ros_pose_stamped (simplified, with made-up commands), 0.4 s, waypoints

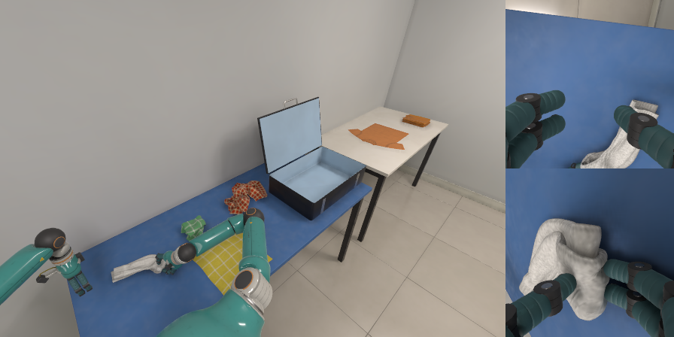R 556 -92 28, 61 33 -72, -62 -36 -70, 22, tips 0 -20 145, 12 20 146, -12 19 146. L 532 172 204, 1 -1 -100, 100 6 1, 40, tips 0 29 146, 12 -28 146, -12 -28 146. Base. Camera -232 22 1011, 63 -53 -56, -65 -76 -1
right_pose: {position: {x: 0.5557, y: -0.0919, z: 0.0279}, orientation: {x: -0.800, y: 0.468, z: -0.195, w: 0.321}}
right_gripper: {position: 0.0223}
right_thumb: {thumb_x: 0.0000, thumb_y: -0.0199, thumb_z: 0.1455}
right_index: {index_x: 0.0115, index_y: 0.0197, index_z: 0.1463}
right_middle: {middle_x: -0.0115, middle_y: 0.0192, middle_z: 0.1462}
left_pose: {position: {x: 0.5317, y: 0.1724, z: 0.2038}, orientation: {x: 0.686, y: 0.728, z: 0.000, w: 0.005}}
left_gripper: {position: 0.0405}
left_thumb: {thumb_x: 0.0000, thumb_y: 0.0292, thumb_z: 0.1455}
left_index: {index_x: 0.0115, index_y: -0.0284, index_z: 0.1464}
left_middle: {middle_x: -0.0115, middle_y: -0.0283, middle_z: 0.1464}
base: {forward: 0.0000, left: 0.0000, turn_left: 0.000}

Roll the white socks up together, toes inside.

right_pose: {position: {x: 0.5442, y: -0.0981, z: 0.0377}, orientation: {x: -0.829, y: 0.485, z: -0.145, w: 0.237}}
right_gripper: {position: 0.0345}
right_thumb: {thumb_x: 0.0000, thumb_y: -0.0259, thumb_z: 0.1455}
right_index: {index_x: 0.0115, index_y: 0.0257, index_z: 0.1463}
right_middle: {middle_x: -0.0115, middle_y: 0.0262, middle_z: 0.1462}
left_pose: {position: {x: 0.5318, y: 0.1722, z: 0.2035}, orientation: {x: 0.686, y: 0.728, z: -0.001, w: 0.005}}
left_thumb: {thumb_x: 0.0000, thumb_y: 0.0295, thumb_z: 0.1454}
left_index: {index_x: 0.0115, index_y: -0.0287, index_z: 0.1464}
left_middle: {middle_x: -0.0115, middle_y: -0.0287, middle_z: 0.1463}
base: {forward: -0.0002, left: 0.0002, turn_left: 0.000}
